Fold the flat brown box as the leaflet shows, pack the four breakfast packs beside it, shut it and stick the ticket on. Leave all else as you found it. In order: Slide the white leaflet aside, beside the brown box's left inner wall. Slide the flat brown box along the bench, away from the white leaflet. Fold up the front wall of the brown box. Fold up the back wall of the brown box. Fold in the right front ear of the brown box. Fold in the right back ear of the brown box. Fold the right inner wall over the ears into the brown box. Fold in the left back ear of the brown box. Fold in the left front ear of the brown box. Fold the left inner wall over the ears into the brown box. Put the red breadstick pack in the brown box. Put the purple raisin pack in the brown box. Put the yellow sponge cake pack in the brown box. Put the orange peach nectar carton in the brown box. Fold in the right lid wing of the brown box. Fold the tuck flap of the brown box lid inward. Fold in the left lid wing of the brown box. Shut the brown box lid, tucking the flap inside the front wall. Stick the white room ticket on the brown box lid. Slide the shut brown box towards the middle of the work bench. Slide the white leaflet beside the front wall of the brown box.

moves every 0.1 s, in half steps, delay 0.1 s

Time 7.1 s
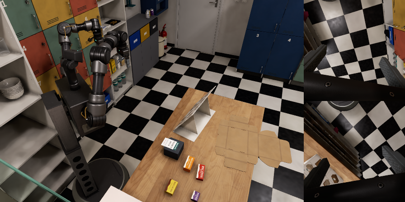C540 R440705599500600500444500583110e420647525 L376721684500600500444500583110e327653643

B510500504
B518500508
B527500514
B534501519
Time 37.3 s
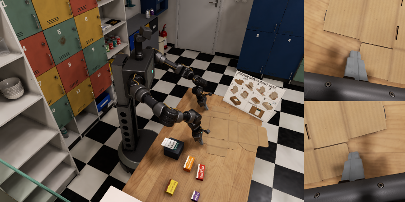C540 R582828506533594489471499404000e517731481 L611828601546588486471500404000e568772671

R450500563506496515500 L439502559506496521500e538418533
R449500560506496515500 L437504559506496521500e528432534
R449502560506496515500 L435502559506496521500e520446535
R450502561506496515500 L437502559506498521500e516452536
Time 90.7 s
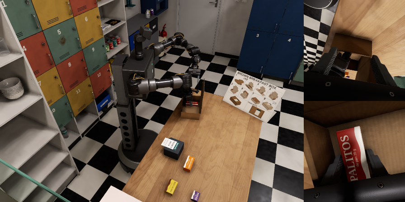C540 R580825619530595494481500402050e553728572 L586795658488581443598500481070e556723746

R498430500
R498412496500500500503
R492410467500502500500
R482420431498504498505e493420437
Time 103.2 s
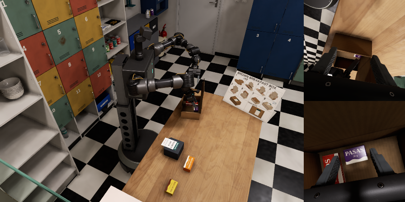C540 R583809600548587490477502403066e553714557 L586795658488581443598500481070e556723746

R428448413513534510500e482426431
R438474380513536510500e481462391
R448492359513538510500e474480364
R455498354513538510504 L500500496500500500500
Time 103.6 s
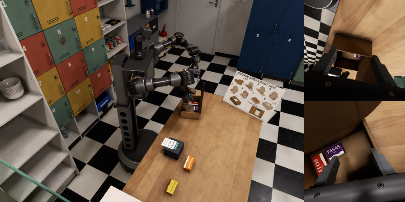C540 R572801582541590488457508410066e550704545 L586795659489581443598500481070e556723746

R459498352511540509500 L500500500
R465494355511540509500
R467494355509538509500e422496358
R465496355507538509503e413498369
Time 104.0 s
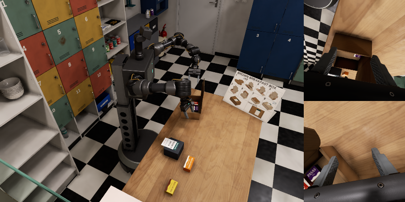C540 R564801548530594486431511428070e537702508 L586795659489581443598500481070e556723746

R460498358507536507500e405502382
R450498359505538507500e396506389
R442494364505538507500e389506400
R435492369505538507503e384510412
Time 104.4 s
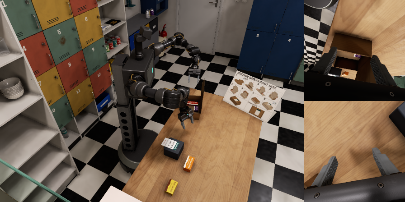C540 R555800519522596483414510450073e516703484 L586795658488581443598500481070e556723746

R435492367503538506500e380514421
R441494366501538506500e387520436
R446498363501538506500e391520449
R450500359501538506503
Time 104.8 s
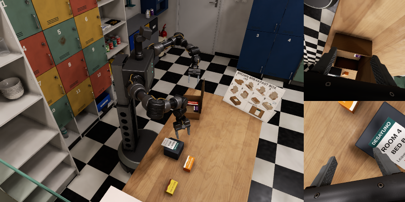C540 R543799492513597481404508474076e492707470 L586795658488581443598500481070e556723746

R452504359499540506500
R452508359497540506500
R454510360497538506500e447522486
R452514359497538506503e463516492
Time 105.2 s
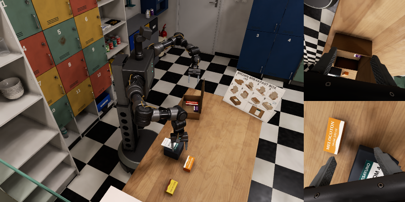C540 R535800467504598480400504498079e479712465 L586795658489581443598500481070e556723746

R452518359495540505500
R454522360493540505500
R454524360491538505500
R456524362491536505500
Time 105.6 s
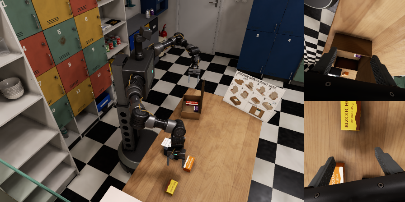C540 R525804438494597478403500526082e473716463 L586795658489581443598500481070e556723746

R465518387492530503500e530524502
R476510417492522503503e532526502
R489504454494512501500
hold
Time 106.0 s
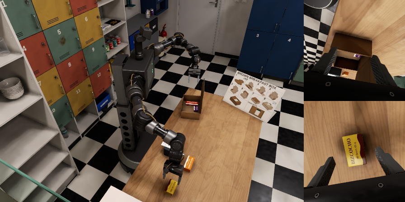C540 R518808417487596476410499545085e478720463 L586795658489581443598500481070e556723746

R504500498
hold
R502500500500500500500
hold
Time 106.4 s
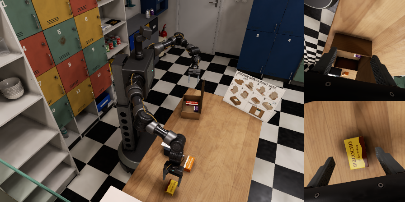C540 R518808416488596475411500545085e479721464 L586795658489581443598500481070e556723746

hold
L500500500
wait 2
R498530504500502500497
R495560505
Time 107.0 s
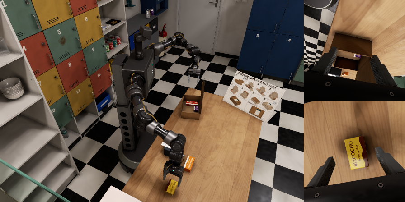C540 R518808416488596476411500545085e479721464 L586795658489581443598500481070e556723746

R495576505500502500500
R498574502
R500558502500500500497
R500538502
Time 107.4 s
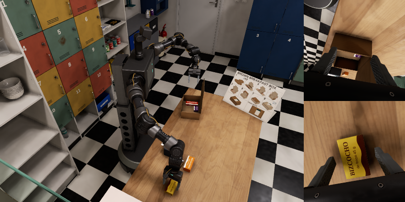C540 R518823417487596476411500546079e482727464 L586795658489581443598500481070e556723746

R502518502500500498497
R498506500
R500498500500500500497
R500498500
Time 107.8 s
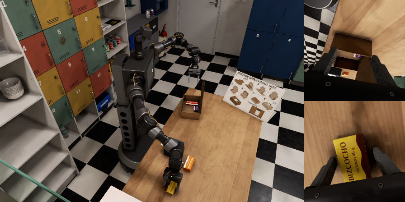C540 R518827417487596476411500546073e483730464 L586795658489581443598500481070e556723746

R500500500500500500497
hold
R500500500500500500497
hold
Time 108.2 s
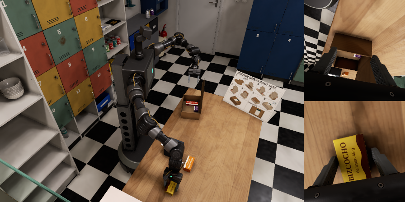C540 R518827417487596476411500546067e483730464 L586795658488581443598500481070e556723746

R500498500500500500497
hold
R500500500500500500497
R500500500
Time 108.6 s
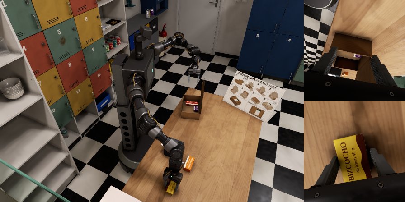C540 R518827417487596476411500546061e483730464 L586795658489581443598500481070e556723746

R500500500500500500497
hold
R500500500500500500497
hold
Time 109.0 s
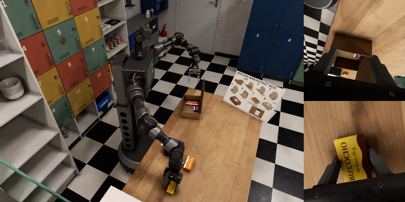C540 R518827417487596476411500546055e483730464 L586795658489581443598500481070e556723746

R498500500500500500497
hold
hold
R500496500
R500482500
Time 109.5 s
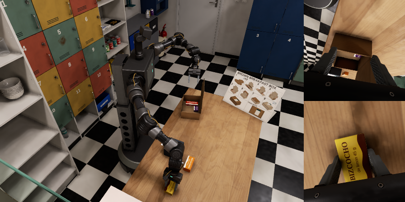C540 R518827417487596476411500546053e483730464 L586795658489581443598500481070e556723746

R502460500500498500500
R502418504502486500500
R507382513506474501500
R515384546508466501500
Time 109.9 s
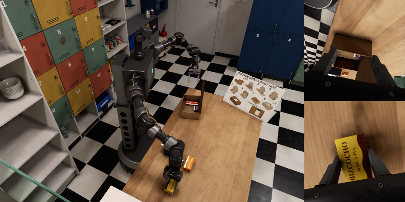C540 R518815417489596476409499541053e477723463 L586795658488581443598500481070e556723746

R528410584508464501500
R539446615506462501500
R545476630506464501500e492484501
R546494636506464501500e510484503
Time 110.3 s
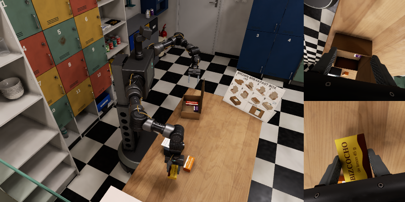C540 R524799435494597478401498516053e471718463 L586795658489581443598500481070e556723746

R546498638508464501500e526484505
R546498640506464501500e541482509
R546500640506464499500e555474515
R546500640506464499500e562470517
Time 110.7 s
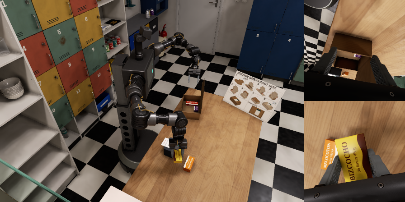C540 R532798459499598480400498494053e476715464 L586795658489581443598500481070e556723746

R548498641506464499500e574470523
R546500640504464498500e585474530
R547500643504462498500e598474542
R545500642504462498500e603478550
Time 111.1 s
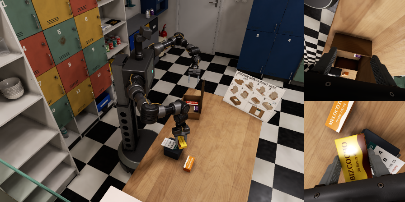C540 R541798487505598483405499469053e490709468 L586795658489581443598500481070e556723746

R545500642504464498500e606480559
R545500642502464498500e609482569
R546500640502464498500e607484579
R546500640500462498500e604488587
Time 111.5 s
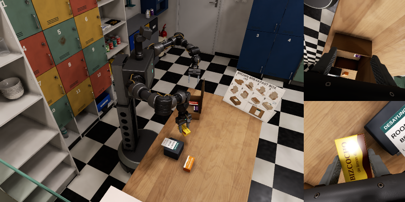C540 R551798519511598486418501443053e517704485 L586795658489581443598500481070e556723746

R546498638500462496500e597490596
R542500638498464496500e592492606
R540500640498464496500e585494615
R536502641498464496500e575498616
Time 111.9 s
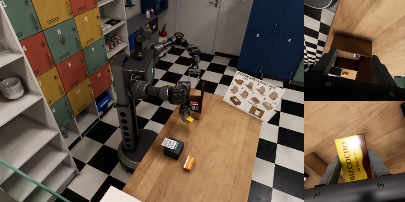C540 R559798544516598488433502426053e532702501 L586795658489581443598500481070e556723746

R532504639498464496500e564502618
R530506640498464496500e556504623
R528508640497464496500e547506628
R525510642497464494500e539514631
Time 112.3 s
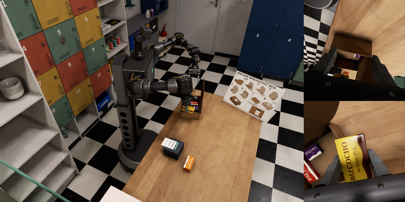C540 R566799576521597492457502410053e548703533 L586795658489581443598500481070e556723746

R524516636497466494500e527514626
R519524607497472496500e518522601
R515526574497480496500
R510518537500488498500
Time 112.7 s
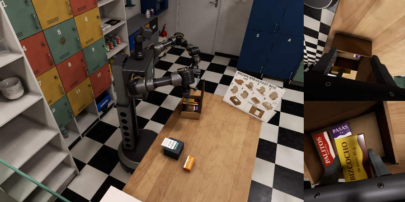C540 R570803602526596494478500403053e552707555 L586795659488581443598500481070e556723746

hold
hold
hold
hold
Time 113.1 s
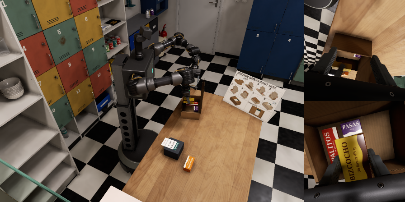C540 R571804604526596495481500402053e552708555 L586795658489581443598500481070e556723746

hold
R500532498
R502564498
R502580498
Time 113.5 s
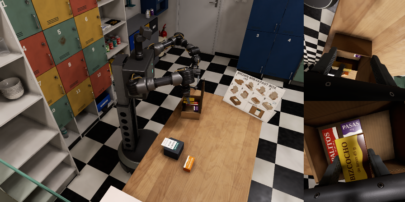C540 R571809604526596495481500402053e553713556 L586795659489581443598500481070e556723746

R502572500
R502560500
R502546498
R508528497500500498500
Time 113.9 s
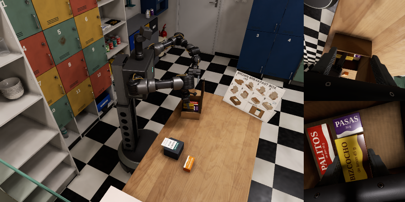C540 R571821604526596495481500402053e554722557 L586795658488581443598500481070e556723746

R511518495500500498505
R510508497
R504502500500500500500
hold
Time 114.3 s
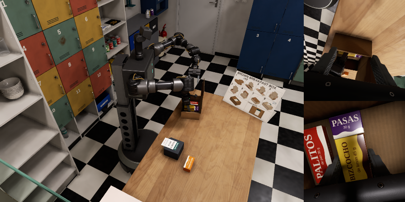C540 R573826604527596495481500402058e554725557 L586795658489581443598500481070e556723746

R498496500
R498478500
R496456500e498460500
R490430503
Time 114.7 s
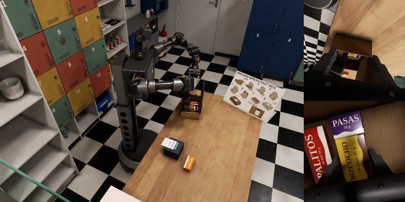C540 R573823604527596495481500402058e554722557 L586795658488581443598500481070e556723746

R484412496500502502503
R482410468502520504500
R482418429503538506504e482424435
R479448393505548507500e478444411
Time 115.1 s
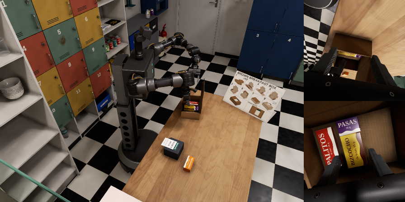C540 R570806600525597494473501404062e552707550 L586795659488581443598500481070e556723746

R475474368505550507500e473466386
R473492356505550509500e468488377
R473496358503550508504
R475496358501550506500
